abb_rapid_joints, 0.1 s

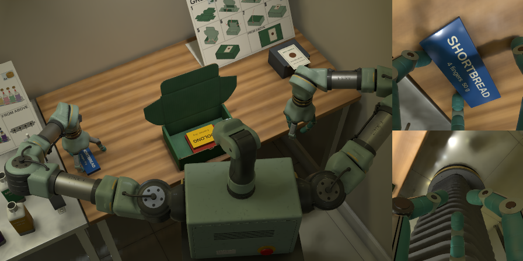R joints 118 50 -111 131 -105 96 17, 368 -220 950, 0 0 -100, -87 -50 0, 28, tips 0 -22 147, 19 11 147, -19 11 147. L joints 107 78 -123 100 -115 87 -67, 403 506 816, 0 0 -100, 47 -88 0, 96, tips 0 78 147, 39 -22 147, -39 -22 146. Torso joints 296. Base. Camera -592 95 2262, 60 1 -80, -5 -100 -4
T_ROB_R: MoveAbsJ [117.7,50.4,-110.6,131.0,-104.9,95.7,17.3], vmax, fine, tool0;
T_ROB_R: g_MoveTo 27.7;
T_ROB_R: Set_thumb [0.0,-22.0,146.8];
T_ROB_R: Set_index [18.9,10.8,146.5];
T_ROB_R: Set_middle [-18.9,10.7,146.8];
T_ROB_L: MoveAbsJ [106.9,78.2,-122.9,99.6,-114.9,87.2,-67.0], vmax, fine, tool0;
T_ROB_L: g_MoveTo 95.6;
T_ROB_L: Set_thumb [0.0,78.3,147.4];
T_ROB_L: Set_index [38.9,-22.2,146.9];
T_ROB_L: Set_middle [-38.7,-21.8,146.5];
Set_torso [296.1];
Set_base [0.0,0.0,0.0];

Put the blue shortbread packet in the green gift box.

T_ROB_R: g_MoveTo 27.8;
T_ROB_R: Set_thumb [0.0,-21.5,146.8];
T_ROB_R: Set_index [19.2,10.9,147.1];
T_ROB_R: Set_middle [-19.3,10.7,146.9];
T_ROB_L: g_MoveTo 89.5;
T_ROB_L: Set_thumb [0.0,68.3,150.4];
T_ROB_L: Set_index [38.7,-22.4,147.1];
T_ROB_L: Set_middle [-38.7,-22.5,147.2];
Set_base [0.0,-0.1,0.0];
